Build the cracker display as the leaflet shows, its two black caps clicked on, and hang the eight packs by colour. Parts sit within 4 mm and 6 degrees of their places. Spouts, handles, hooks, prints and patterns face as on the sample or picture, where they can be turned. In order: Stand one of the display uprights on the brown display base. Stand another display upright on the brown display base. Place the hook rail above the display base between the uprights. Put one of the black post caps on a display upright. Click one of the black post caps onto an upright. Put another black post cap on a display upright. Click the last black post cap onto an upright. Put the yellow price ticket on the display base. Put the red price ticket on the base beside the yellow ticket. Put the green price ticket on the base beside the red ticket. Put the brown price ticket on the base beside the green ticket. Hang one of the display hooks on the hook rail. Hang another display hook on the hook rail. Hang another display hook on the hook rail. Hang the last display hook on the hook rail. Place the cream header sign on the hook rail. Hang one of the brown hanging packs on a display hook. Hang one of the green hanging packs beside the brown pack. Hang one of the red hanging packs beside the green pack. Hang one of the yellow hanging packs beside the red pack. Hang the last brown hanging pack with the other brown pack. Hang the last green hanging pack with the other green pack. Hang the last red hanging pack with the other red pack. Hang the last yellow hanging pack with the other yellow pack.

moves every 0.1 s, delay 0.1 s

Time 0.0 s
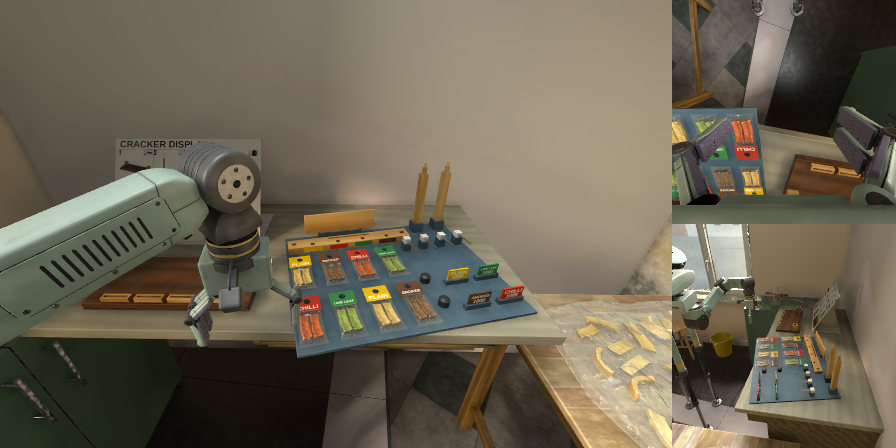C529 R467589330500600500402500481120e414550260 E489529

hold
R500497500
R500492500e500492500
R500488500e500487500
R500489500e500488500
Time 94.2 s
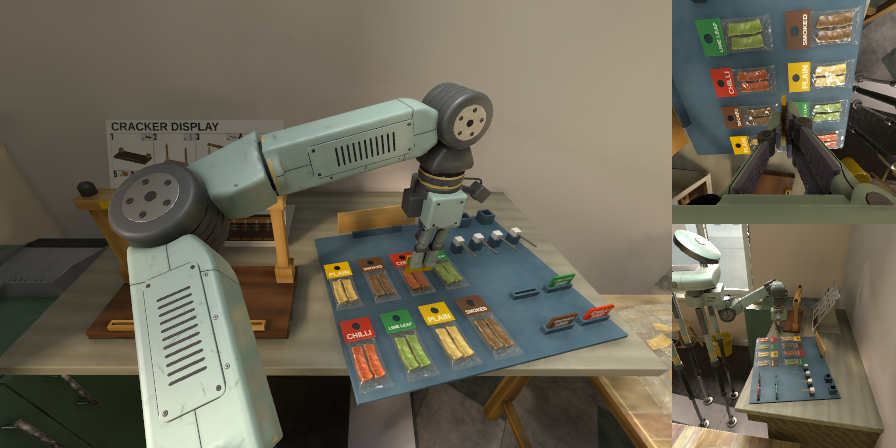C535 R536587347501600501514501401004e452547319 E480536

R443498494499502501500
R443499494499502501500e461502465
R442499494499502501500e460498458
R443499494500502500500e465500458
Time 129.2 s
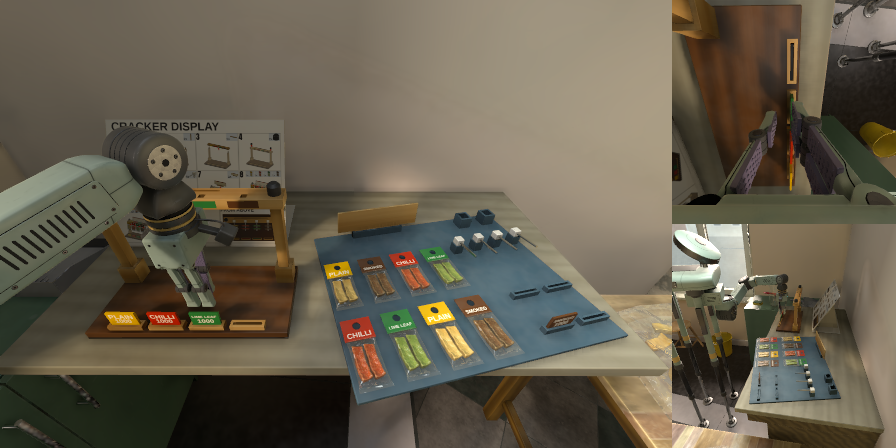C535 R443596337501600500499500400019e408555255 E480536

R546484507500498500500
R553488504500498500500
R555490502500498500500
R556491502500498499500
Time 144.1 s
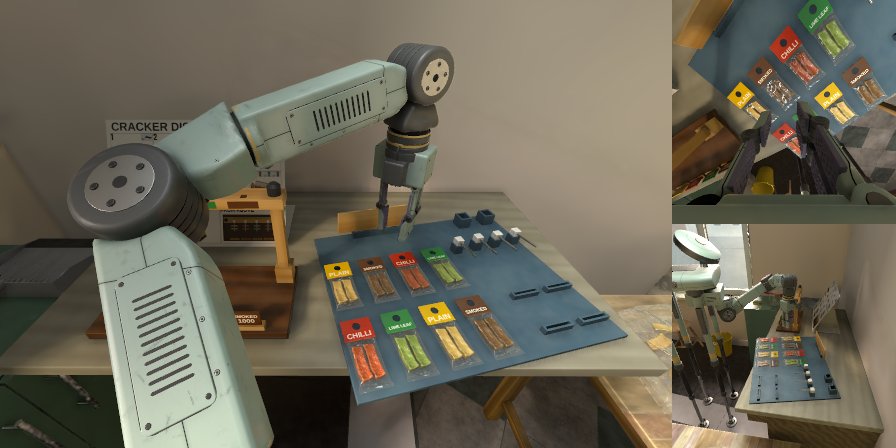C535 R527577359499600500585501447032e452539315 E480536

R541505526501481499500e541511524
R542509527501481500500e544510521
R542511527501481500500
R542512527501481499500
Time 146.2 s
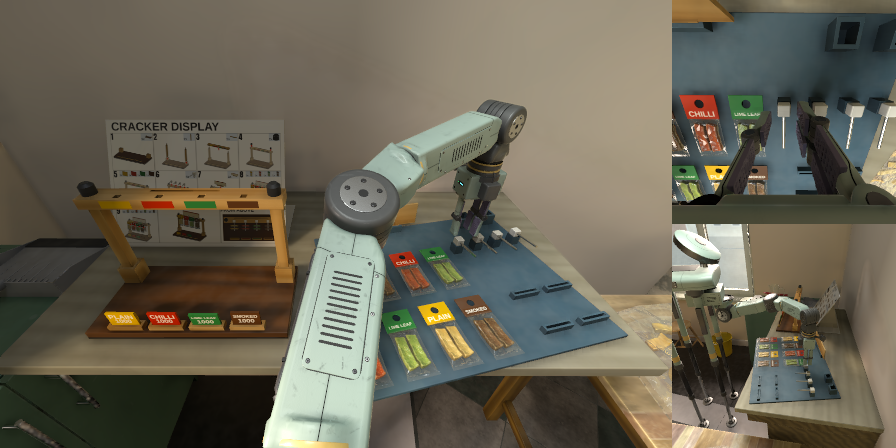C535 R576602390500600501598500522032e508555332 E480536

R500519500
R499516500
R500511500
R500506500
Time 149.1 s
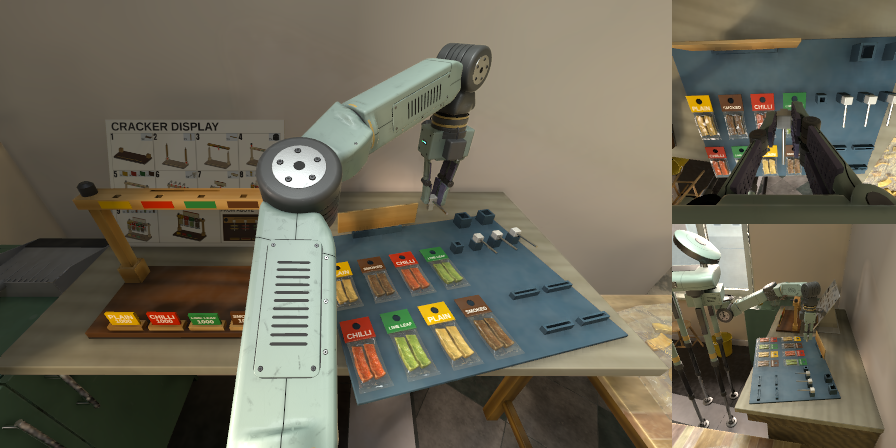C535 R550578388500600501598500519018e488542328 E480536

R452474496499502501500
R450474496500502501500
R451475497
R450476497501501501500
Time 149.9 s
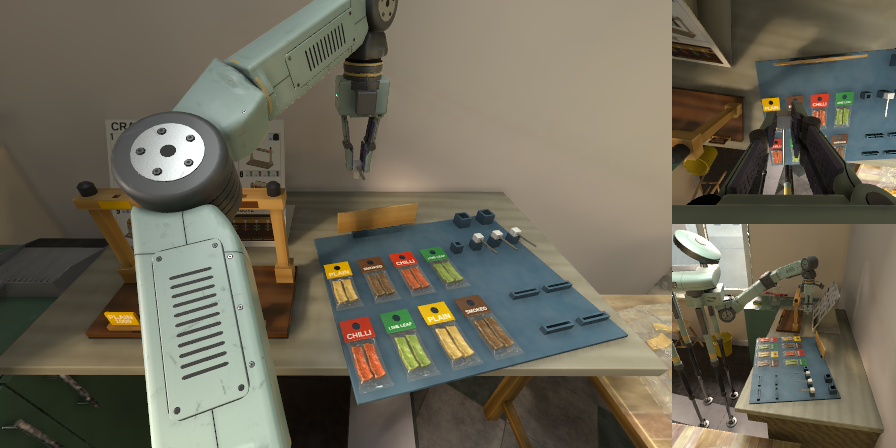C535 R508557386498600504599501513018e462532315 E480536

R448485495508503504500e467497476
R447488495508503504500
R447490494507502503500
R446492492504502502500
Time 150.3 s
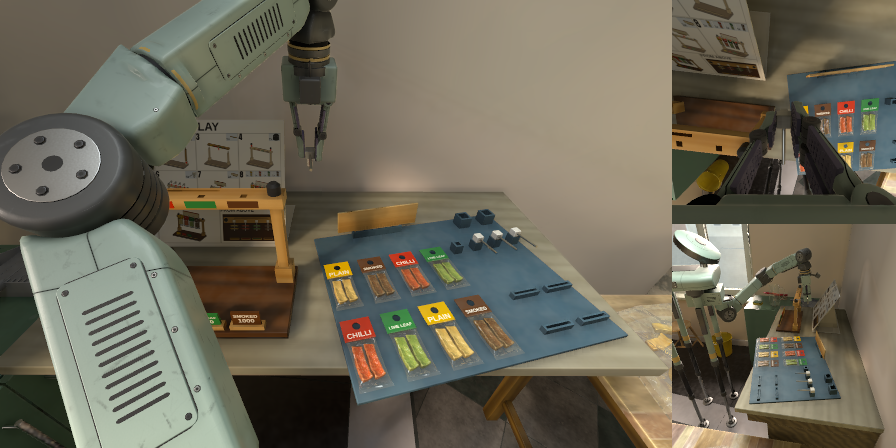C535 R485550384494598516599505510018e447530304 E480536

R445494490502502502500
R447497489500502501500
R446499487498502500500
R446501485496502499500
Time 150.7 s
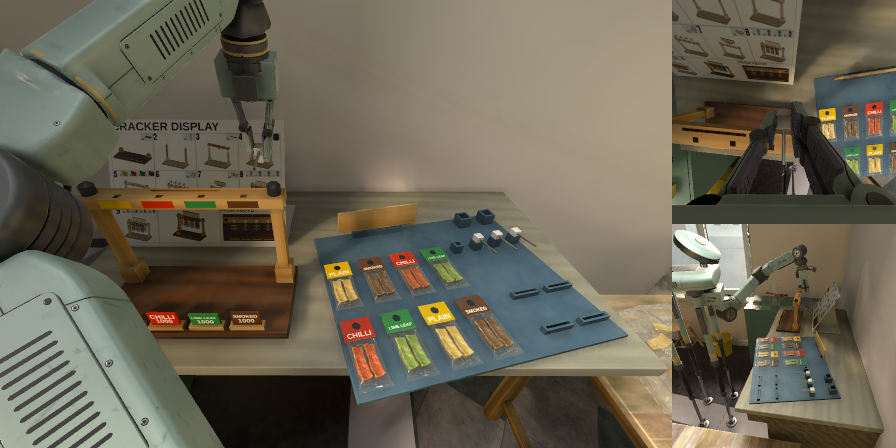C535 R462547380492598521600506507018e436531294 E480536

R447503485494501499500
R446504485494501498500
R447504484494502498500
R446504484494502499500
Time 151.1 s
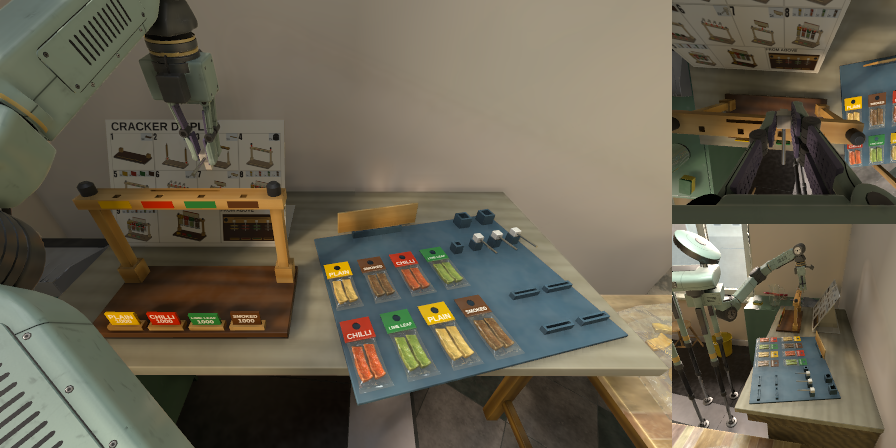C535 R439548373495599514600504504018e429534288 E480536

R447504485494501499500
R449504486494501499500e502495497
R453504486494501499500e506490499
R461502488496501499500e508490501
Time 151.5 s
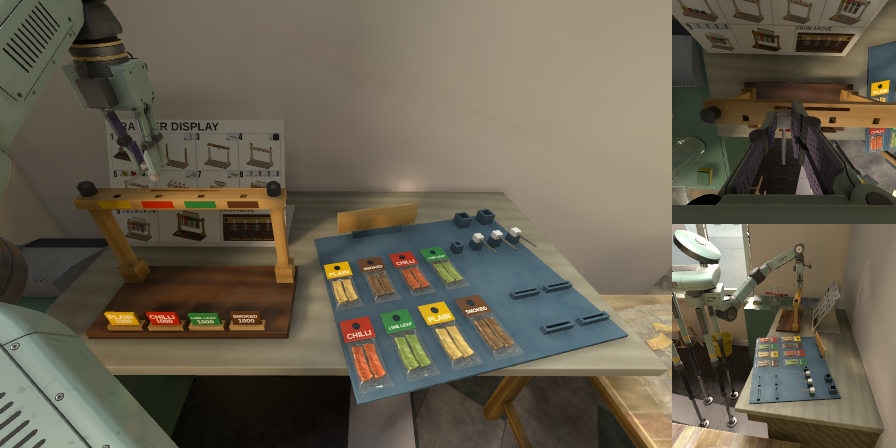C535 R417550367499600505600501501018e428534286 E480536

R471503492497501500500e507494503
R481505495498501500500e503498502
R492507498
hold
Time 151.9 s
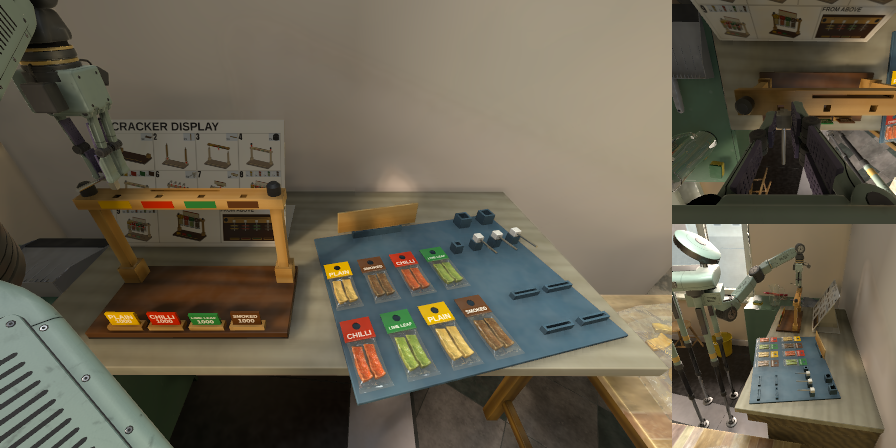C535 R404552363500600500600500500018e430532287 E480536

R500502500
hold
hold
hold
R500504500
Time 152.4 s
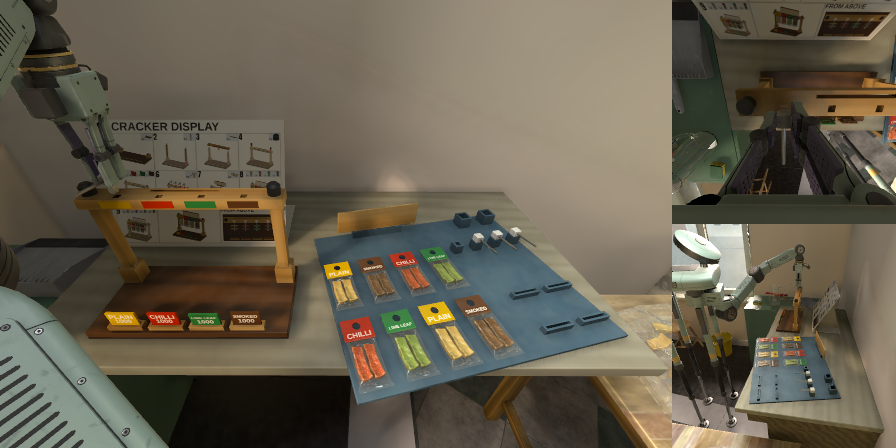C535 R403553363500600500600500500018e429532286 E480536

R500508500499499500500
R499512500
R500514500
R500512500
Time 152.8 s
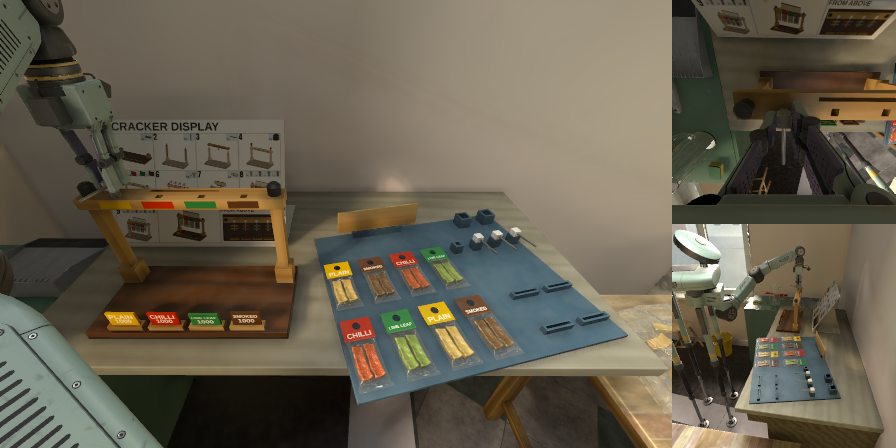C535 R403556363500600499600500500018e428533285 E480536

R500508500
hold
R500501500
hold
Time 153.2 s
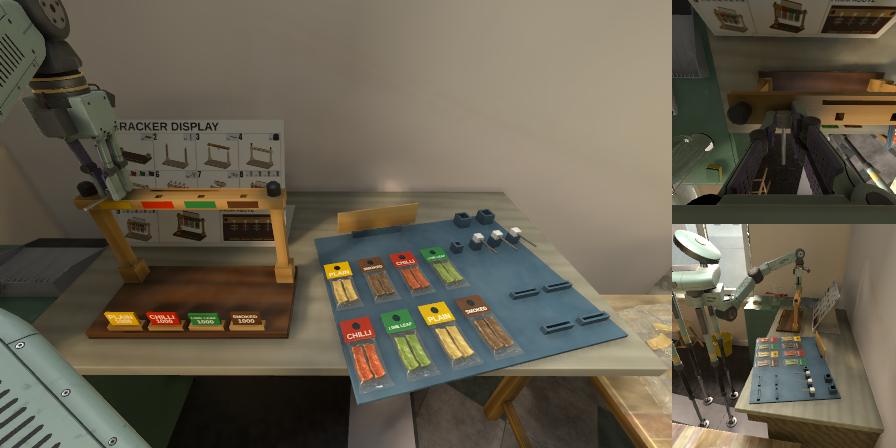C535 R403560363500600499600500500018e426535284 E480536

hold
hold
hold
R500500500500500500511
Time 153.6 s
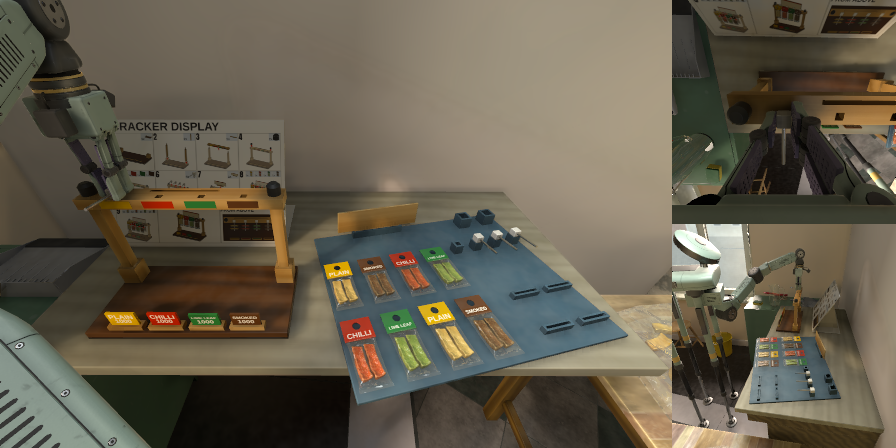C535 R403560363500600499600500500018e426535284 E480536

hold
hold
hold
hold
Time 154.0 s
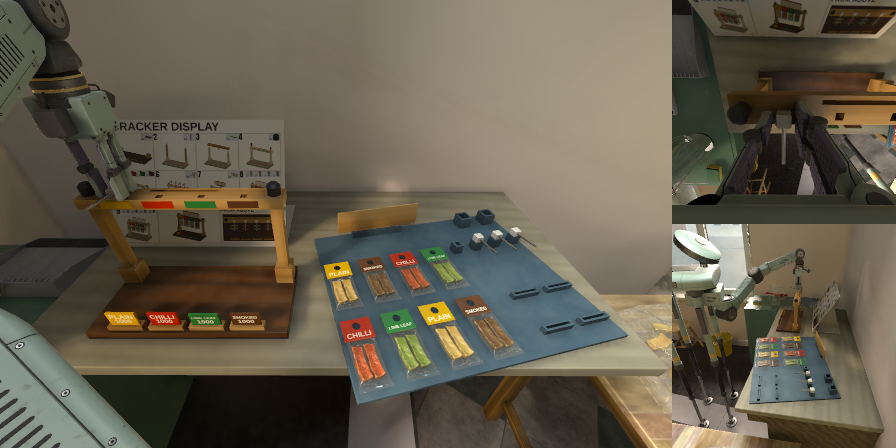C535 R403560363500600499600500500029e426535284 E480536

hold
hold
R500499500
R500493500
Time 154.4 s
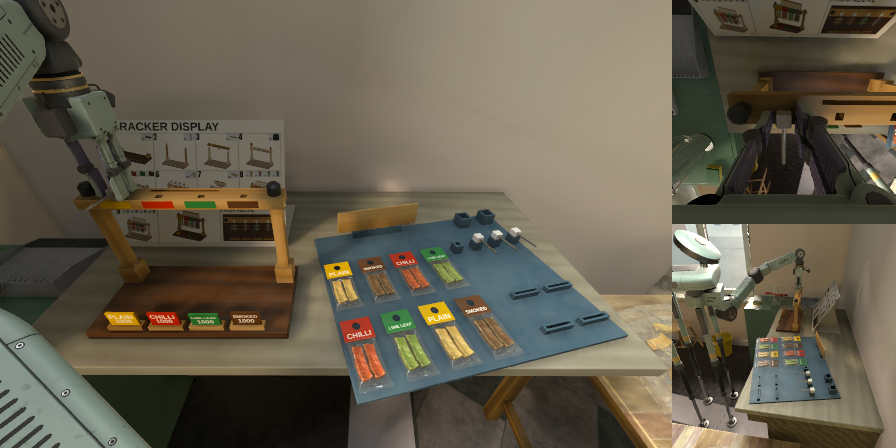C535 R403560363500600499600500500029e426535284 E480536

R500487500
R504484499
R510486498501500500503
R521492495503500501500
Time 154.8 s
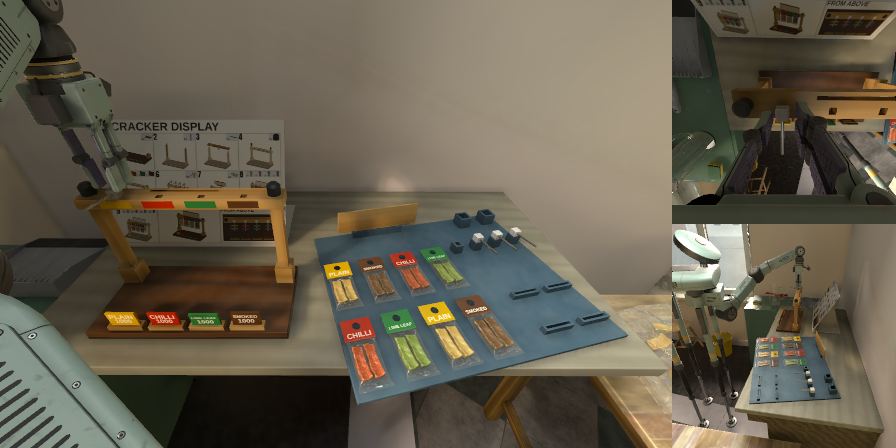C535 R404554363500600500600500500029e428533285 E480536

R532497491504499501500
R543499487505499501500e487496466
R550499486505498501500e489498468
R553500485506498501500e488504474
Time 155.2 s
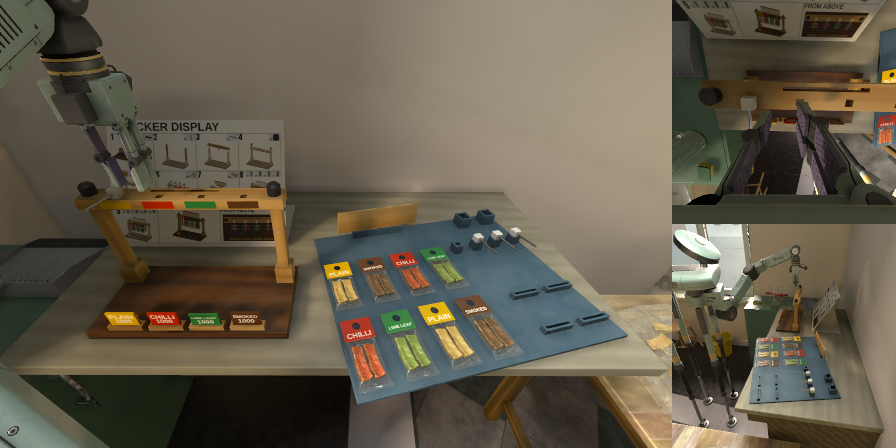C535 R419553359498600506600502502032e425530275 E480536

R553500485506499501500e490506481
R553501486505499501500e491510491
R553502488504498500500e494508499
R552504490501498499500e499502505
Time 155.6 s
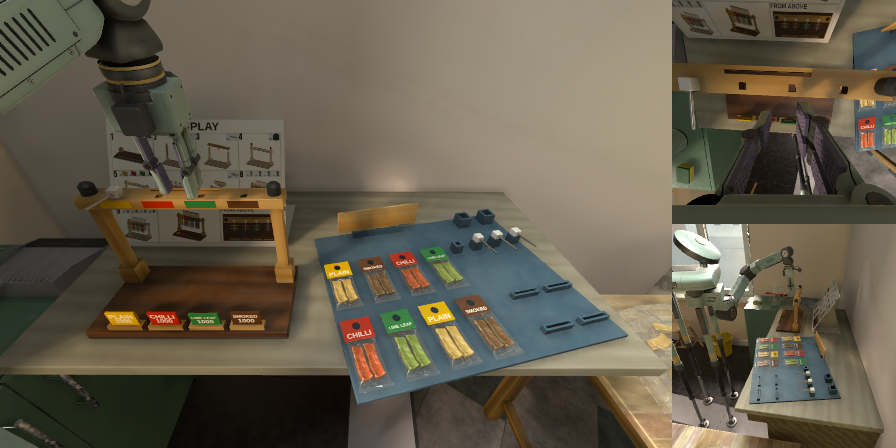C535 R441553353495599514600505504032e421532266 E480536

R554506492499498499500
R554509495496498498500e507499521
R553512498493498497500e508505532
R551515502492498496500e512503535
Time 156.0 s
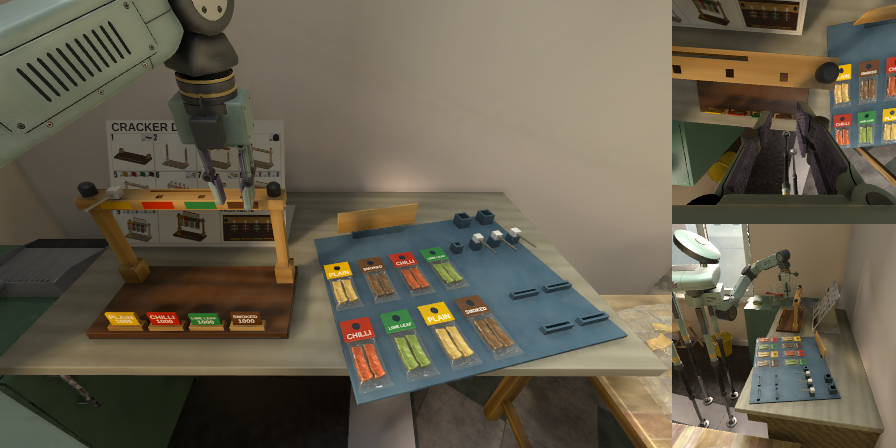C535 R463556350495599512600504507032e422532270 E480536

R551518507492498496500e515502536
R546521514494498497500e514512543
R543525520496499498500e515516544
R536528526498499499500
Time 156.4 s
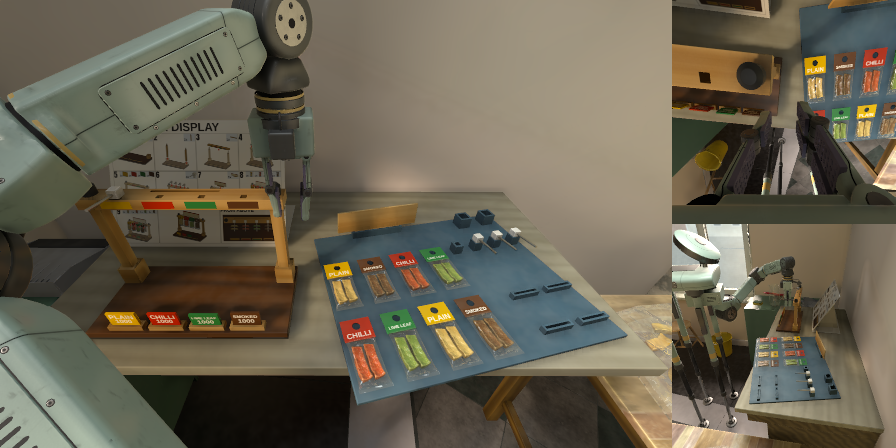C535 R484564354499600501599501510032e428534287 E480536

R531527528499499499500
R524524526
R518519522
R512513516
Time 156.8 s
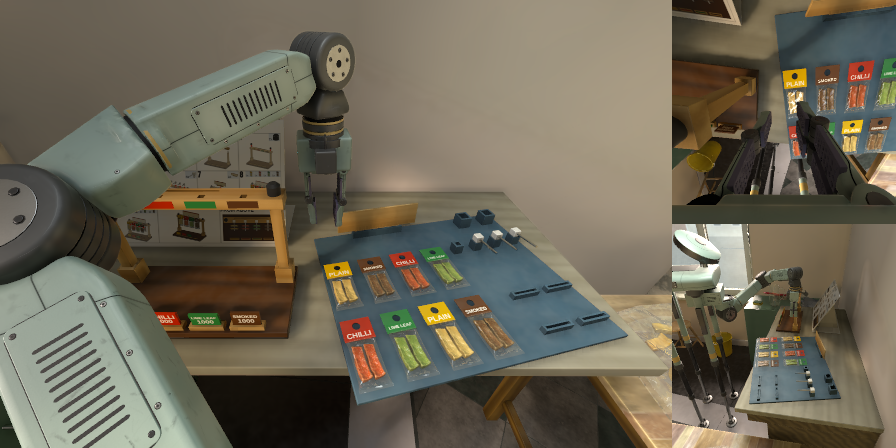C535 R496575365500600499599500511032e436538301 E480536

R507508510
R503504505
hold
R500500500
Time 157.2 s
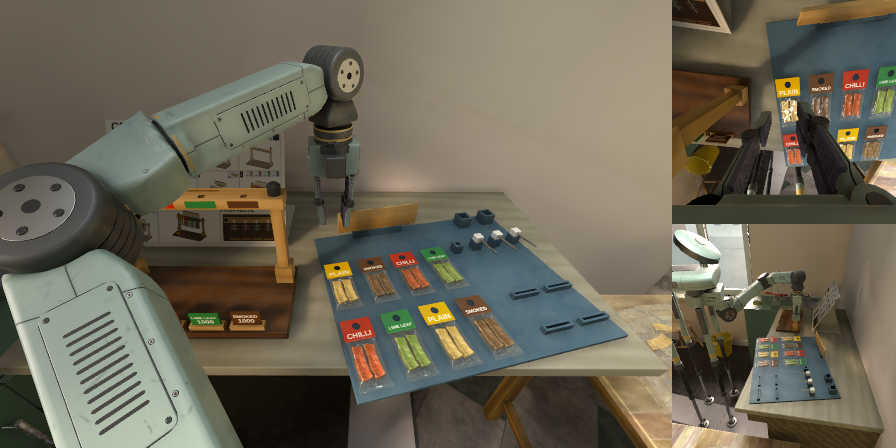C535 R499578368500600499599500511032e439540305 E480536

hold
B501500500
B510500500
B525499500
B540498500
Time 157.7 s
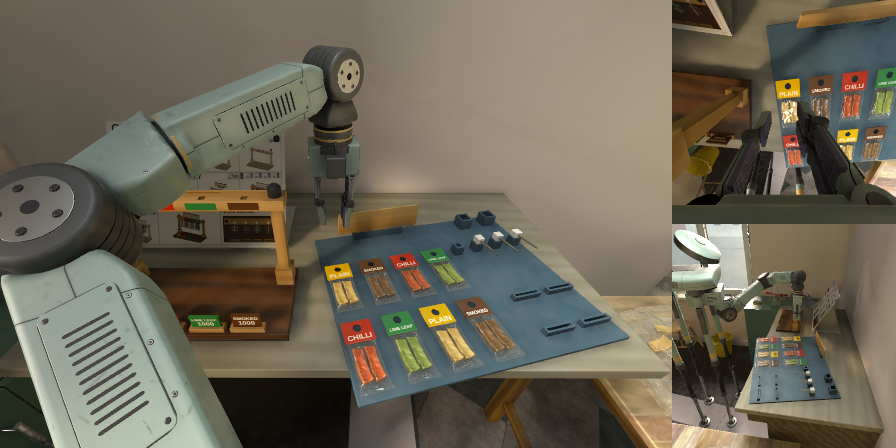C535 R499578369500600500599500511032e439540305 E480536

B546498500
B541498500
B525499500
hold
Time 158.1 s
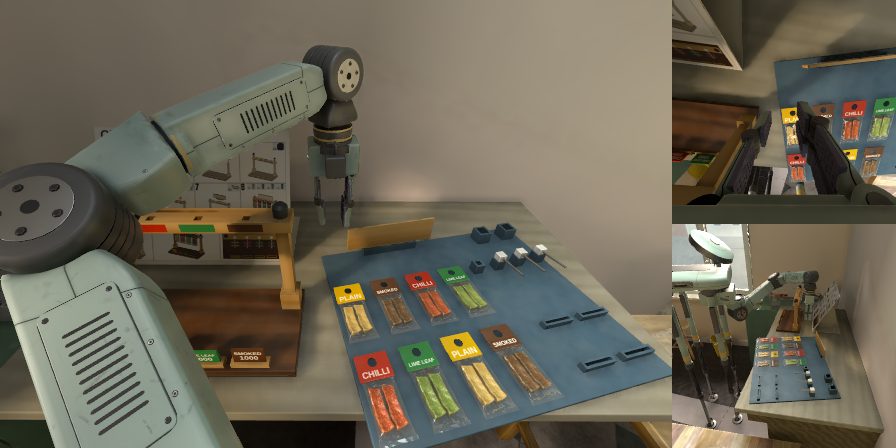C536 R499579368500600499599500511032e439540303 E480536

hold
hold
hold
hold
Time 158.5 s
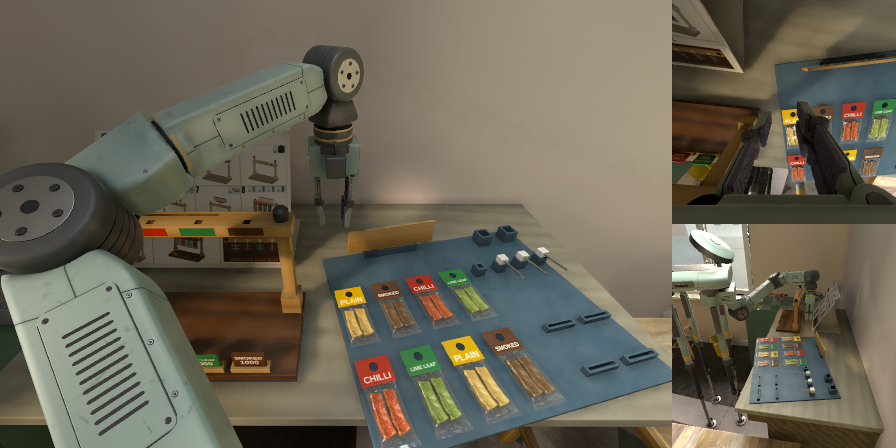C535 R499578368500600500599500511032e439540305 E480536

hold
hold
R508500500
R517499501
R532498502500499500500
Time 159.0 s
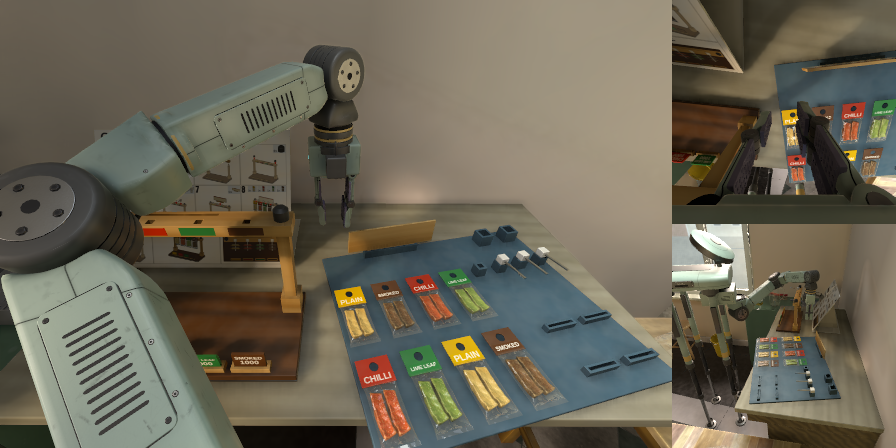C535 R500578368500600500599500511032e439540306 E480536

R544497503500498500500
R553497503500498500500e533505528
R556496503500498500500e537508529
R557498503500498500500e541502524
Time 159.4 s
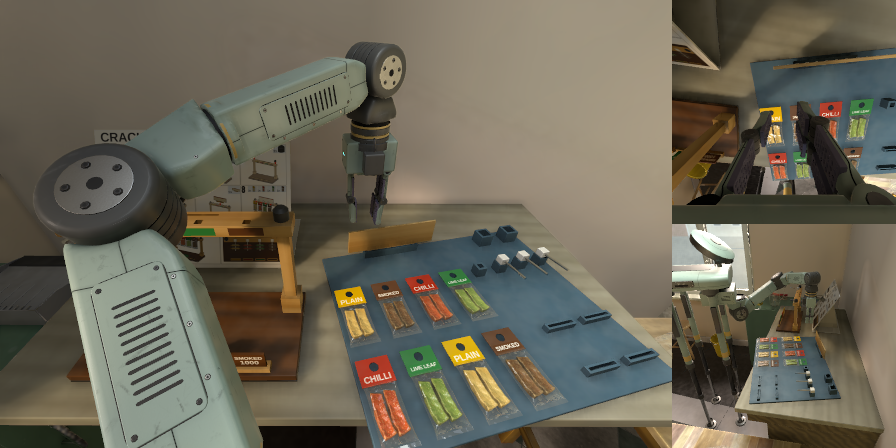C535 R517577369500600500599500513032e450539314 E480536

R558498503501498500500e544497519
R558499503501498500500
R556502503501498500500
R557503503500498499500
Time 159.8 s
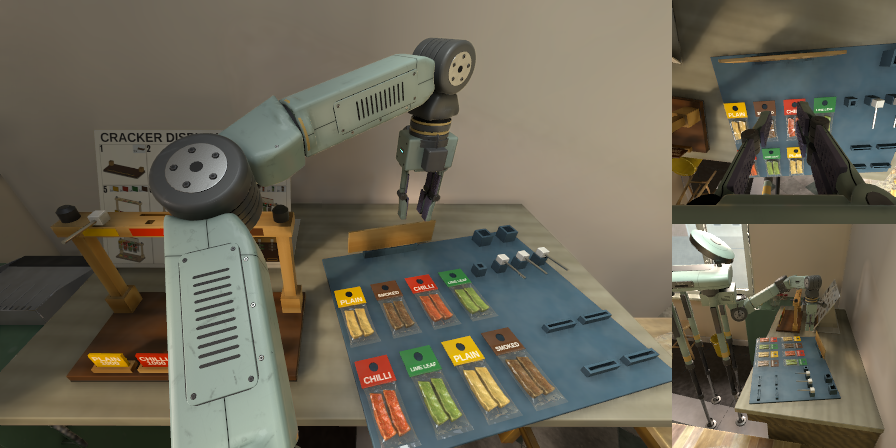C535 R538576370500600500599500515032e469539323 E480536

R556504503500498499500
R556508503501498500500
R556513503501498500500
R555518503501498499500
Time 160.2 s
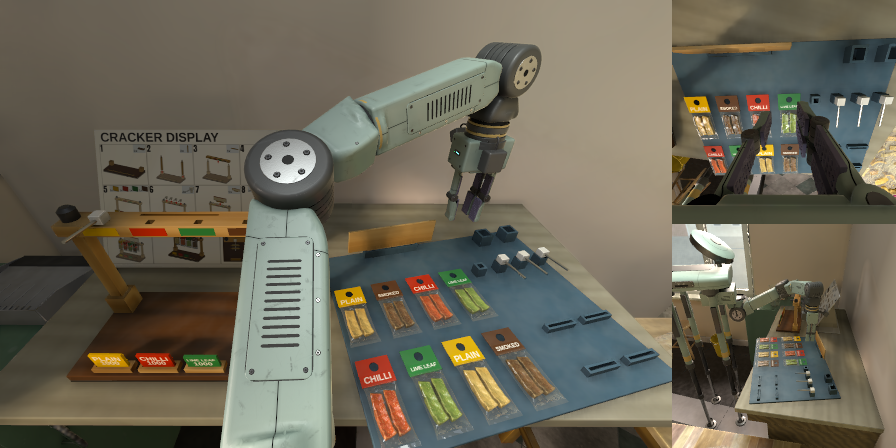C535 R562578372500600499598500518032e491540327 E480536

R552521503
R546525503501499500500
R541530502
R527532502
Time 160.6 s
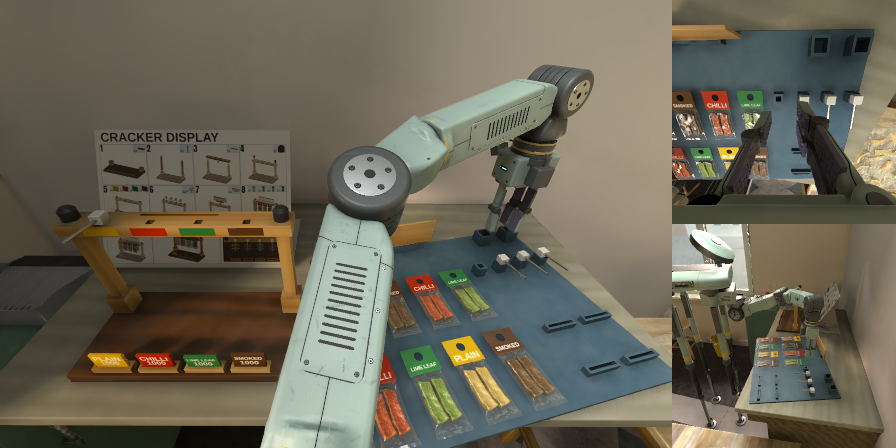C535 R587587373499600500598501521032e512546328 E480536

R514531502
R504524502500499499500
R501517501
R500509500
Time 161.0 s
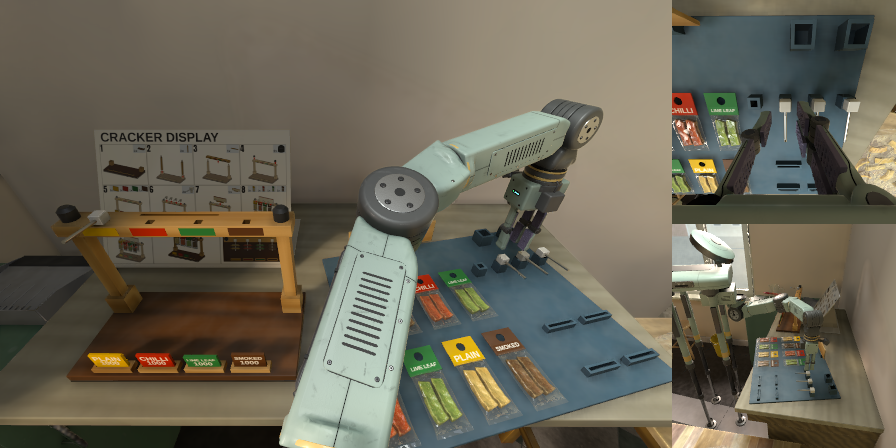C535 R595599373499600500598501522032e518552329 E480536

hold
hold
hold
hold
R500505501
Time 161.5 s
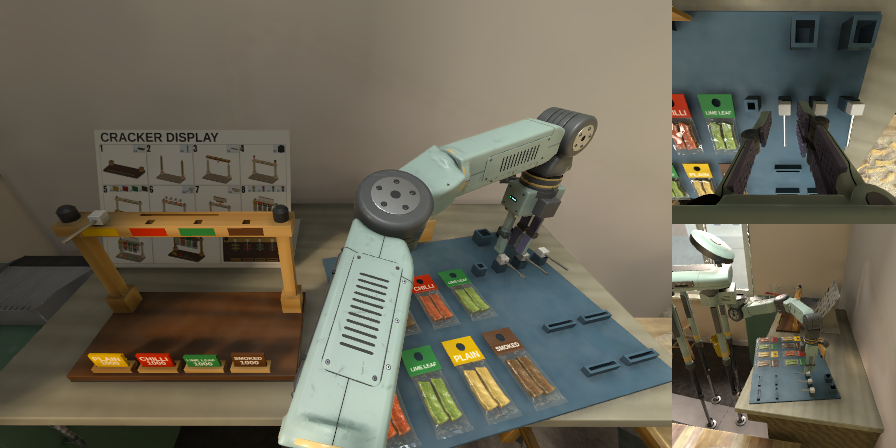C535 R595601373500600500598500522032e517553330 E480536

R500510501501501500500
R500516502
R501518501
R500517501
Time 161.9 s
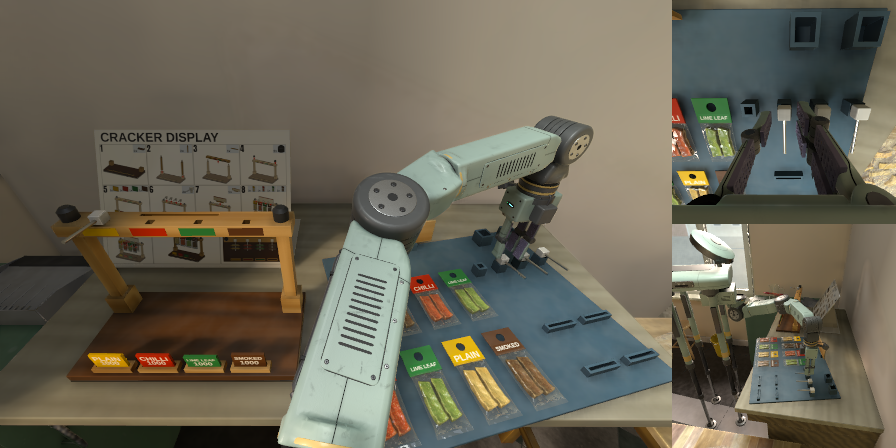C535 R595605373500600501598500521032e517555330 E480536

R500512500
hold
R500501500
hold
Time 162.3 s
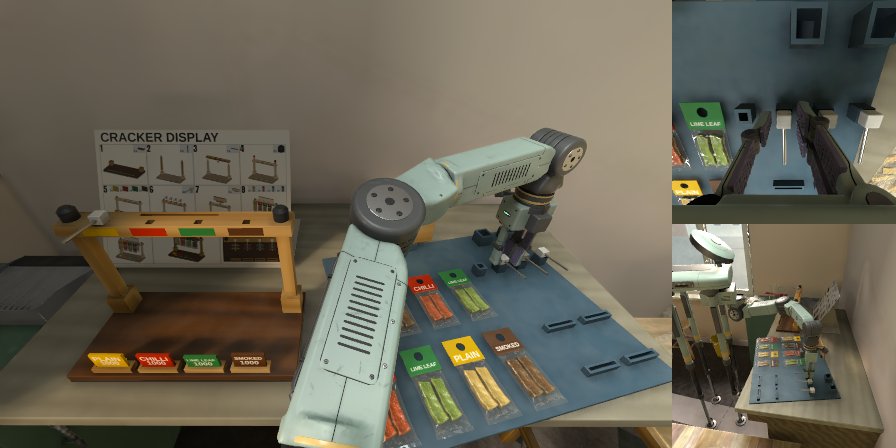C535 R596610374500600501598500521032e516557331 E480536

R500500500500500500476
hold
hold
hold
hold
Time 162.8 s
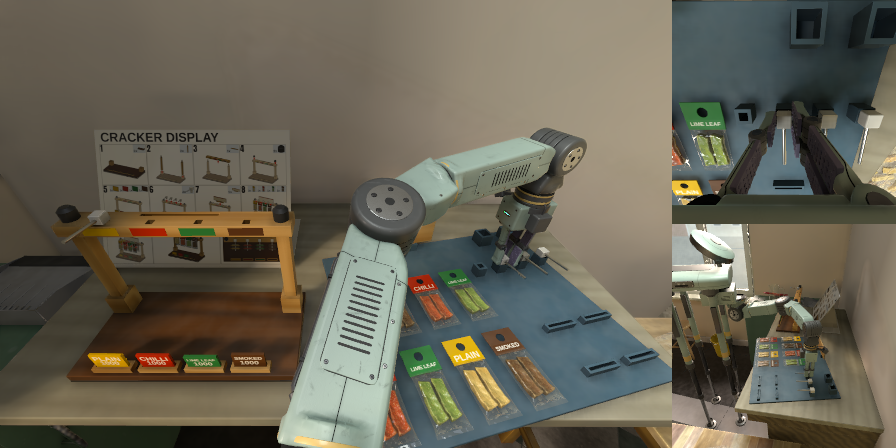C535 R596610374500600501598500521018e516557331 E480536

hold
hold
hold
hold
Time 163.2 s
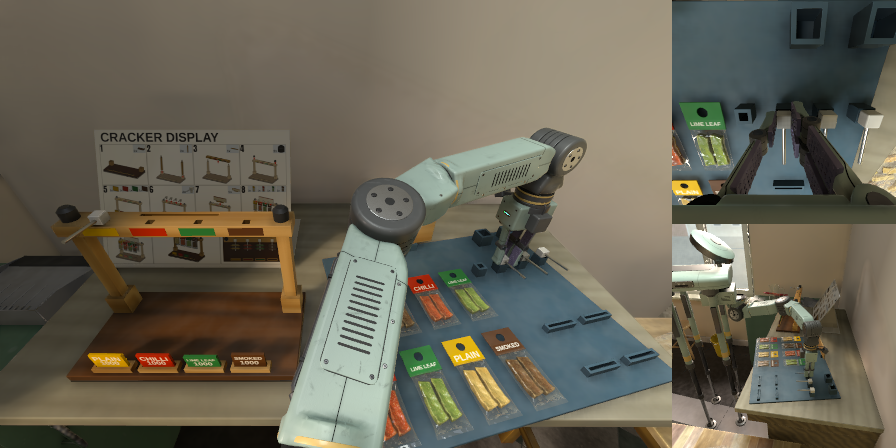C535 R596610374500600501598500521018e516557331 E480536

hold
R500493500
R500484500
R499473500
R497467499
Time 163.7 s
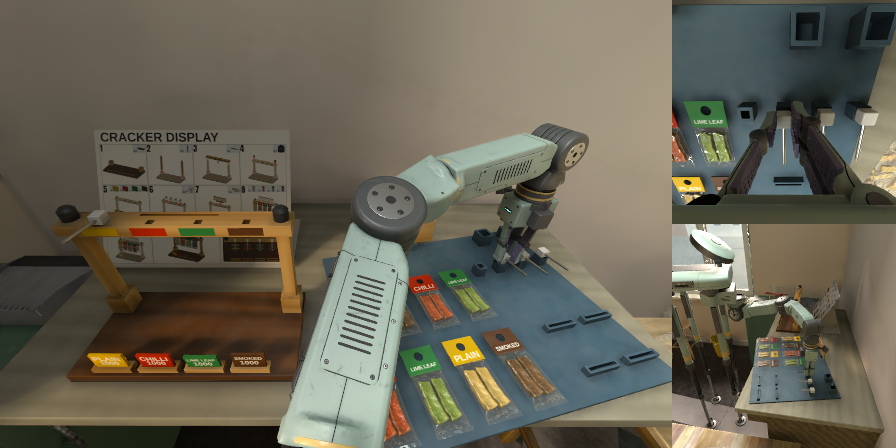C535 R596608374500600501598500521018e516556331 E480536

R491464499
R483466498500501500500
R471469497
R460471495500502500500
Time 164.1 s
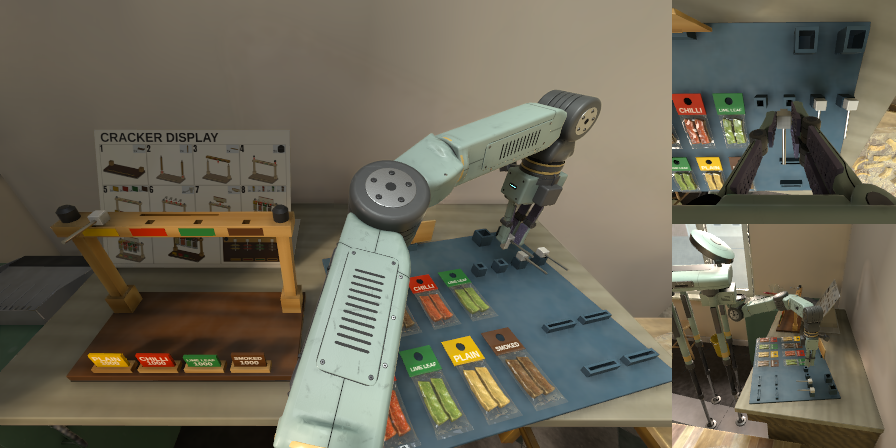C535 R592593373500600501598500521018e514549329 E480536

R452473494
R449476493499502500500
R449477493499502501500
R448477493499502501500
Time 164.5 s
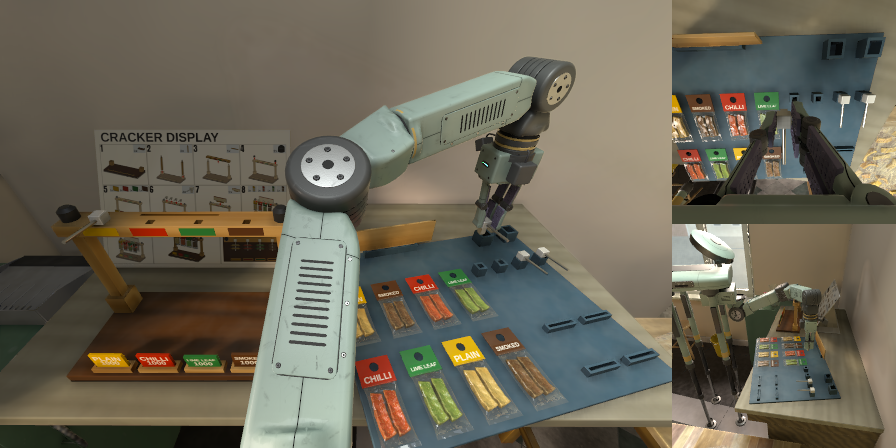C535 R573581371501600502598499518018e495541328 E480536

R449477493
R447477493499502500500
R448477493
R448477493499502501500
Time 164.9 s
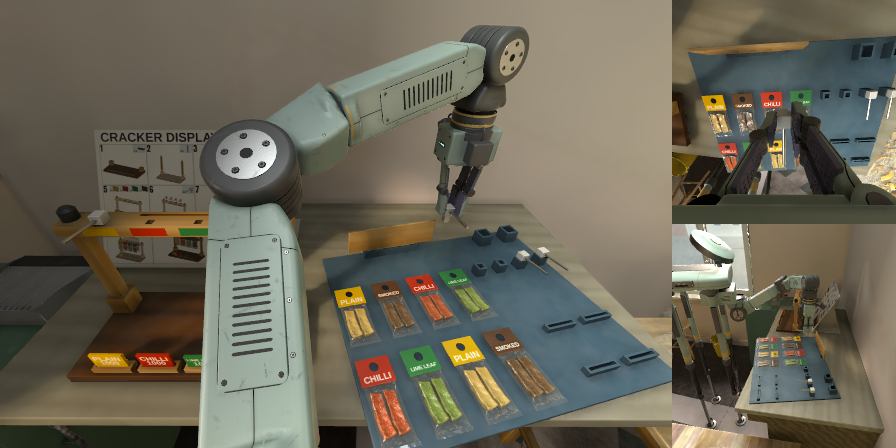C535 R551571368501600501599499515018e476536323 E480536

R448478493499502501500e465496484
R448479494500502500500
R448480493500502500500
R446481492499502501500
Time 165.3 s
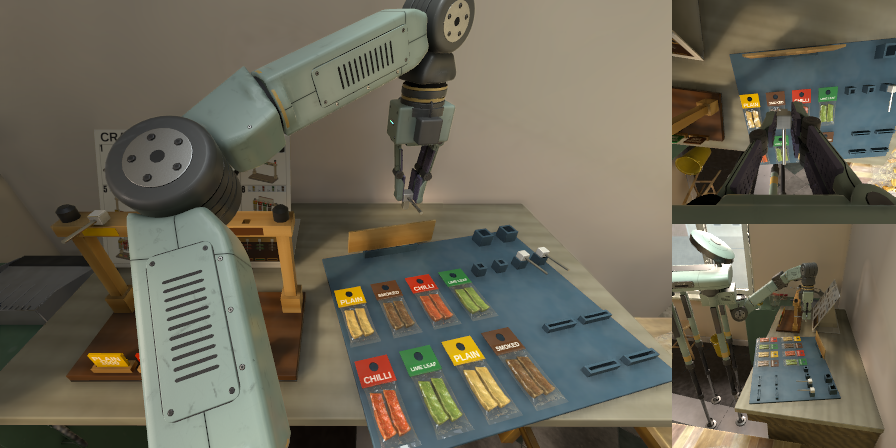C535 R529562365501600501599499513018e460533315 E480536

R446484491499503501500
R444486491
R445489491500502500500
R446491491500503500500
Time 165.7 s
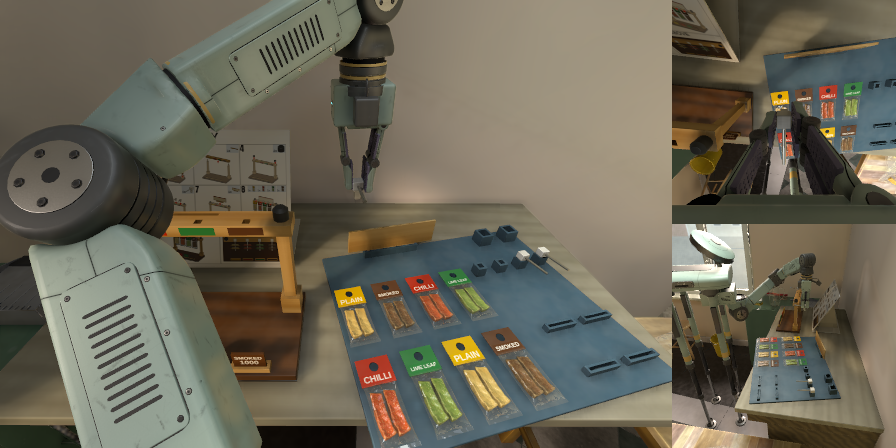C535 R506555361500600501600500510018e446533306 E480536

R444493490499503500500e472502473
R443494489499502501500e474498468
R444495488500502501500e477495465
R446497488500503501500e480496466
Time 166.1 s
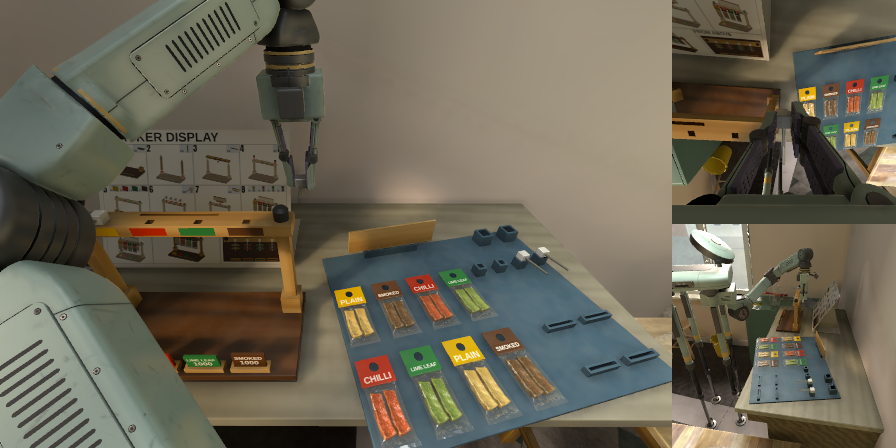C535 R483551357501600501600499506018e434534294 E480536

R446498488e483498467
R445499488500502500500e484499468
R445500488e486499469
R446501487500501500500e488500471
